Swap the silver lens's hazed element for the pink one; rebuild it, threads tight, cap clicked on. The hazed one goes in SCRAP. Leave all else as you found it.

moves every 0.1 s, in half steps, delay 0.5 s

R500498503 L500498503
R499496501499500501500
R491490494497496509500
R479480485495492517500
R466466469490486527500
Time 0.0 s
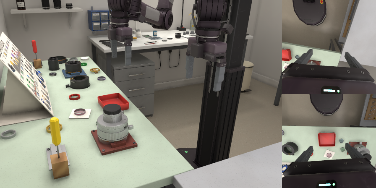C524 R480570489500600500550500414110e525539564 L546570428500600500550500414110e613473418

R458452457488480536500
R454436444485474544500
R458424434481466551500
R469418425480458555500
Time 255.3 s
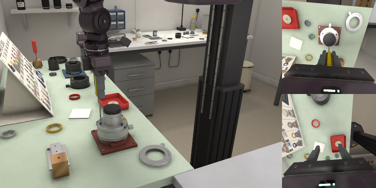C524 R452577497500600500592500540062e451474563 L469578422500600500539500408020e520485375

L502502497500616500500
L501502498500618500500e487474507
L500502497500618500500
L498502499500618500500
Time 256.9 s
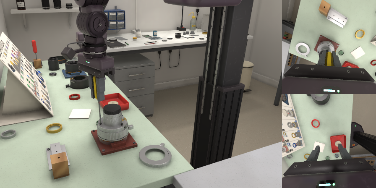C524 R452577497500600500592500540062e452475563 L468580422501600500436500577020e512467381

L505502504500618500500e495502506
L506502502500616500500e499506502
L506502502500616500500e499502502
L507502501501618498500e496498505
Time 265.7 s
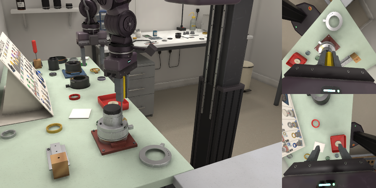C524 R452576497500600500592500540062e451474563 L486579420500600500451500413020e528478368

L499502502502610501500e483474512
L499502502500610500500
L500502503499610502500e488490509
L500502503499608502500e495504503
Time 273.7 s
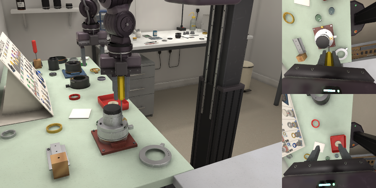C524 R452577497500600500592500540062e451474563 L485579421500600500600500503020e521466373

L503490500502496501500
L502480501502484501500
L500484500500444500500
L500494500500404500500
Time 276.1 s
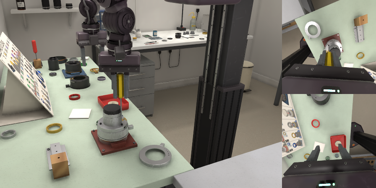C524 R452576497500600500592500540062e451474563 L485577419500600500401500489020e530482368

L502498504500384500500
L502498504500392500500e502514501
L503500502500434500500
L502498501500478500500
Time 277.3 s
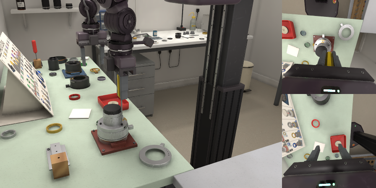C524 R452576497500600500592500540062e451474563 L486578421501600500539500408020e530484368

L500502497500618500500e489480504
L500502497499618502500
L498502499499616502500
L498502499500616500500e485476506
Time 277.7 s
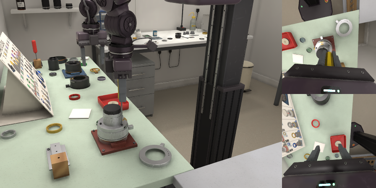C524 R452577497500600500592500540062e451474563 L486579420500600500503500400020e530483368

L498502499500618500500
L499502502499618502500
L499502502499616502500e483476509
L499502502500618503500
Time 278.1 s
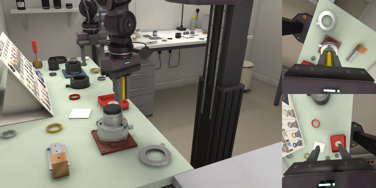C524 R452576497500600500592500540062e451474563 L486579420500600500424500436020e528478368

L500502503502618501500
L500502503499618502500e480476515
L500502503500616500500e488488509
L502502504500616500500
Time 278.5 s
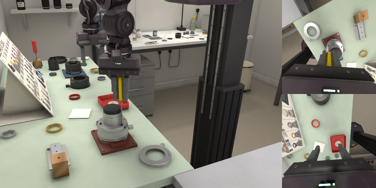C524 R452577497500600500592500540062e451474563 L485579420501600500402501519020e525474370

L502502504502618501500e500506500
L503502502502618501500
L505502504502616501500e501506498
L505502504502618501500
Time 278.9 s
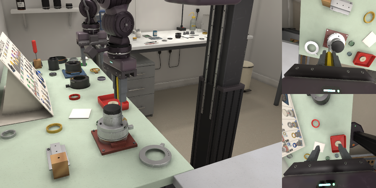C524 R452576497500600500592500540062e451474563 L485579420500600500455500589020e522468372

L505502504500618500500e496504502
L506502502500616500500e501508498
L504502501502616501500e501506498
L506502499502608501500
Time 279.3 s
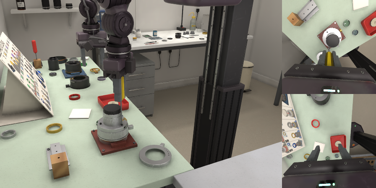C524 R452577497500600500592500540062e452475563 L485579421500600500541500591020e521467373

L504502501500566500500
L503502500500524500500
hold
hold
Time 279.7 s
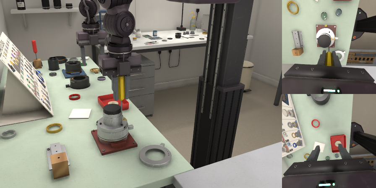C524 R452577497500600500592500540062e451474563 L485580421500600499597500525020e521467373

L502490501500494500500
L502480501500484500500
L502484501500444500500
L502494501500404500500
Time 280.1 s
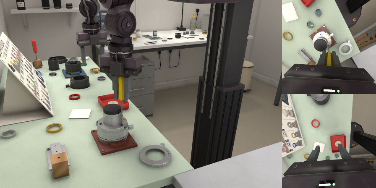C524 R452577497500600500592500540062e451474563 L486580421500600500596500473020e521466373

L500498500500388500500
L498500499500386500500
L500500497500384500500e508520493
L500500497499384502500
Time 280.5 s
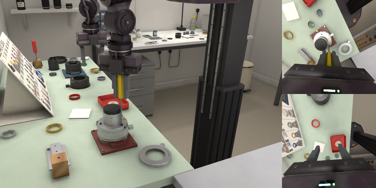C524 R452577497500600500592500540062e451474563 L485578421500600500597500478020e521465372

L500498497499384502500
L501498498500386500500
L502500497500384500500
L502500497500384500500e511520496
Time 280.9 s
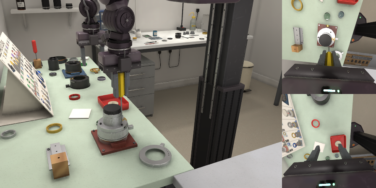C524 R452576497500600500592500540062e451474563 L485577421500600500584500555020e524471370

L502500497500384500500
L504502498500384500500
L505502497499384502500e507516498
L505498497500384500500
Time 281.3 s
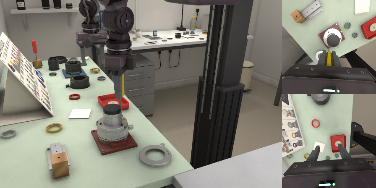C524 R452576497500600500592500540062e451474563 L484577421500600500511500599020e526476369

L506498499500384500500e503508500
L506500502500384500500e496498502
L504500501500384500500
L506500502500386500500e499504502
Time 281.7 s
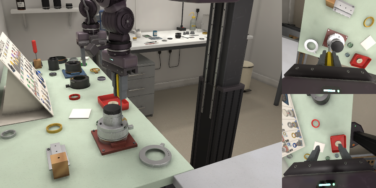C524 R452577497500600500592500540062e451473562 L485578420500600500429500570020e529481368

L506500502500384500500e496496502
L503498502500384500500
L505498504500384500500e496500502
L505500504500384500500e494494501
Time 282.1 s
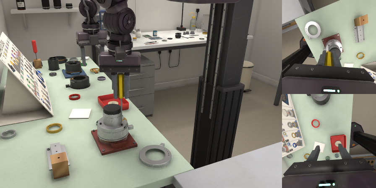C524 R452576497500600500592500540062e451474563 L485578419500600500401500489020e530482368

L502500504500384500500
L502500504500392500500
L503498502502432501500
hold
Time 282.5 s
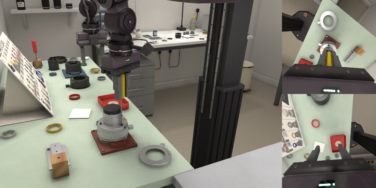C524 R452576497500600500592500540062e451473563 L486578420500600500446500416020e531483368

L503500500500498500500
hold
hold
L502506501
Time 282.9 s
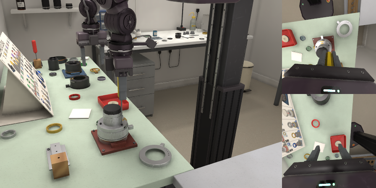C524 R452577497500600500592500540062e451474563 L486578421500600500530500405020e531485368

L503512500500508500500
L504508498500548500500e493492502
L502502497500594500500e490478500
L502502497500614500500
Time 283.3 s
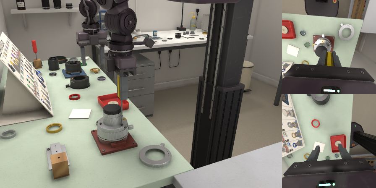C524 R452576497500600500592500540062e451474563 L486578421500600500539500408020e531485368

L501502498500616500500
L501502498500616500500
L500502497500616500500e486478504
L500502497500618500500
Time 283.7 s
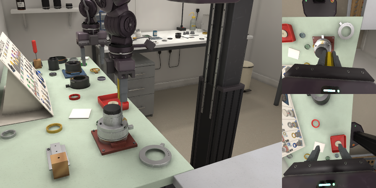C524 R452576497500600500592500540062e451473563 L486580420500600500524500403020e531485368

L500502500499618502500
L500502500499616502500e485476506
L499502502500618500500
L499502502500618500500
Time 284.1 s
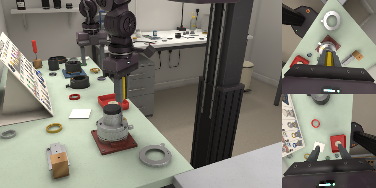C524 R452577497500600500592500540062e451474563 L486580420500600500440500420020e529481368

L499502502500616500500e483474509
L500502503502616501500
L500502503500618500500
L502502504499618502500
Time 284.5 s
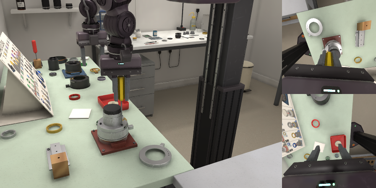C524 R452576497500600500592500540062e451474563 L485580420500600500400500497020e527475369

L502502504502616501500e495496503
L502502504500616500500e495502503
L503502502502616501500e495504503
L505502504502618501500e501504498
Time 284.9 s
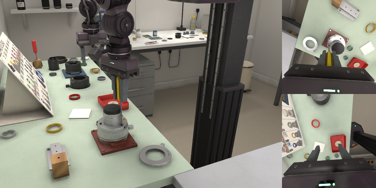C524 R452576497500600500592500540062e451473563 L485580420500600500435500576020e523470371

L505502504502618501500e500502500
L505502504500616500500e495500503
L506502502500616500500e500504500
L504502501500616500500e501506498
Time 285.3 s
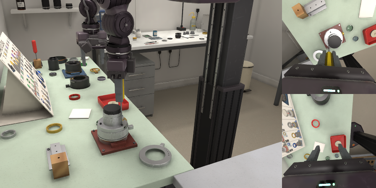C524 R452576497500600500592500540062e451473563 L484580421500600499520500598020e521468373

L506502499500608500500e501504498
L506502499501566498500
L503502500500522500500
L503502500500504500500
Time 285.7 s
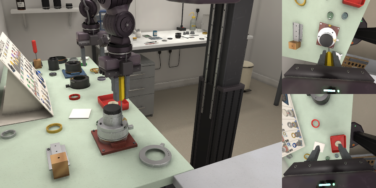C524 R452576497500600500592500540062e451473563 L485580421500600500589500545020e521467373

hold
hold
L503490500500494500500
L503480500500484500500
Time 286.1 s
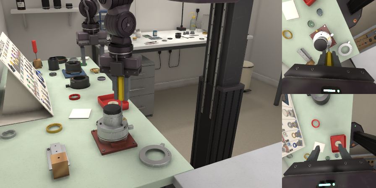C524 R452576497500600500592500540062e451473563 L486580421500600500597500475020e521467372

L502484501500446500500
L499494502500404500500
L497498500500386500500
L498498499502386501500
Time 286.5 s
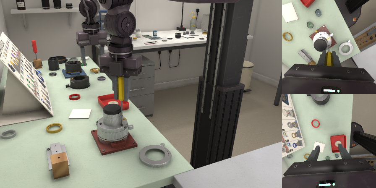C524 R452577497500600500592500540062e451473563 L486580421500600500596500472020e521467372

L500500497500386500500
L500500497500384500500e507522498
L501500498499384502500
L501500498499384502500
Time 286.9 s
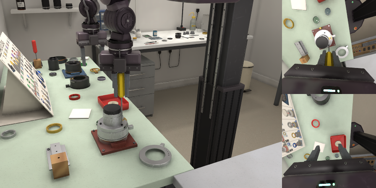C524 R452576497500600500592500540062e451473563 L485577421500600500599500513020e523469371

L502500497500384500500e508520496
L502500497500384500500
L504500498500384500500
L504498498500384500500
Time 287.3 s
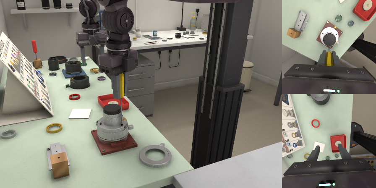C524 R452576497500600500592500540062e451473563 L485577421500600500552500585020e526474369

L504498498500384500500e506514499
L504500498500384500500e503508500
L506500499500386500500e496496502
L506500499500384500500
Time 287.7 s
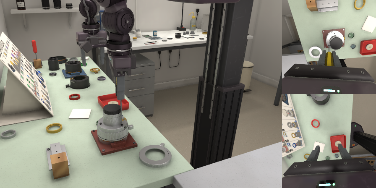C524 R452577497500600500592500540062e451474563 L485578420500600500466500594020e528479368

L504498501500384500500e499502502
L506500502500384500500e496498502
L505498504500384500500
L506500502500384500500e499504502
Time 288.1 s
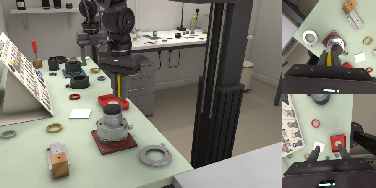C524 R452577497500600500592500540062e451474563 L485578420500600500405500533020e530482368

L506500502500384500500e497496500
L503500505500384500500
L502500504500384500500e500514503
L502500504500392500500
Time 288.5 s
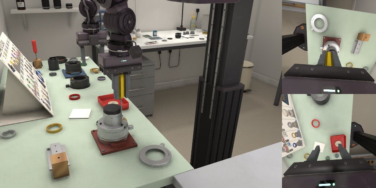C524 R452576497500600500592500540062e451474563 L486578420500600500415500447020e530482368

L502498501500434500500
L503498500500478500500
hold
hold
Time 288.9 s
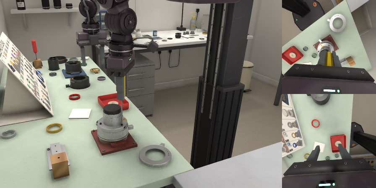C524 R452576497500600500592500540062e451474563 L486578420500600500488500401020e531484368

L502506501
L502514501502508501500
L503510500500550500500
L502502497500594500500e493484499
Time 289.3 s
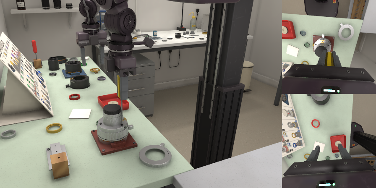C524 R452577497500600500592500540062e451474563 L486578420500600500539500408020e531486368

L502502497500612500500
L501502498499616502500e488480503
L500502497499618502500
L500502497500618500500
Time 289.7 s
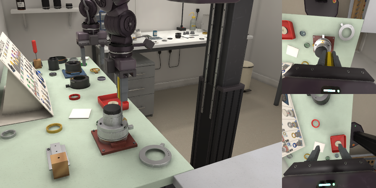C524 R452577497500600500592500540062e451474563 L486580421500600500537500407020e531486368

L498502499500616500500e486478504
L498502499500616500500
L498502499499618502500
L499502502500618503500e487480507
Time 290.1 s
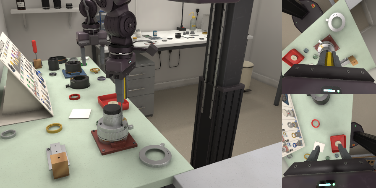C524 R452577497500600500592500540062e451474563 L486580420500600500460500408020e530482368

L499502502502616501500
L499502502500616500500e483476509
L499502504499616502500
L499502504500618503500e481474511
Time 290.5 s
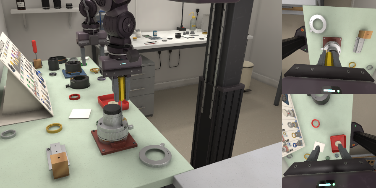C524 R452576497500600500592500540062e451473563 L485580420501600500403501475020e527478369

L500502503502618501500
L502502504502616501500e488490509
L502502504500616500500e495498503
L503502505502616501500e495504503
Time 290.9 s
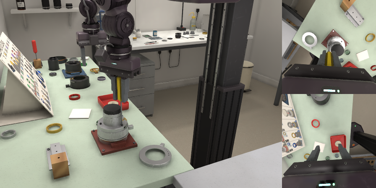C524 R452577497500600500592500540062e451474562 L485580420500600500420500560020e524473370

L505502504502616501500e500502500
L505502504502618501500e501506498
L505502504502618501500
L506502502500616500500e501506498
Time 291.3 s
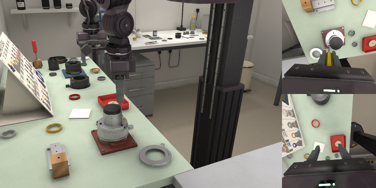C524 R452576497500600500592500540062e451474563 L484580420500600500497500600020e521468372

L506502502500616500500
L506502499500608500500
L504502501503568500500
L503502500500524500500
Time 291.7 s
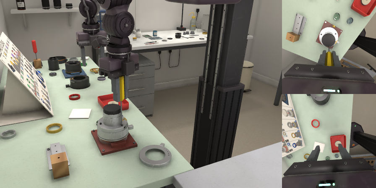C524 R452577497500600500592500540062e451474563 L485580421500600500577500564020e521468372

L502502501500504500500
hold
hold
L503500500502490501500
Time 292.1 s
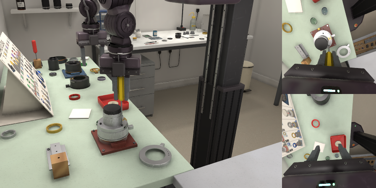C524 R452576497500600500592500540062e451474563 L485580421500600500599500483020e521466373

L502498501502480501500
L502488501500482500500
L502480501500480500500
L502486501500446500500
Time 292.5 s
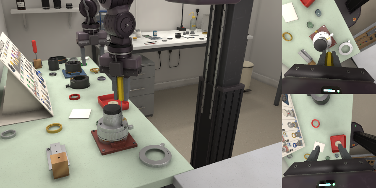C524 R452576497500600500592500540062e451474563 L485580421500600500596500472020e520465373

L500496500500408500500
L498500499500394500500
L498500499500392500500
L501500498499390502500e504518498
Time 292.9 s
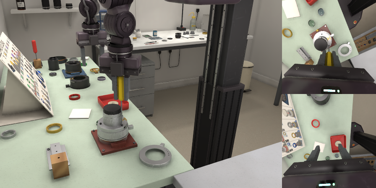C524 R452577497500600500592500540062e451474563 L485579421500600500598500482020e521466373

L501502498499390502500
L501502498500390500500
L502500497500390500500
L502500497500390500500
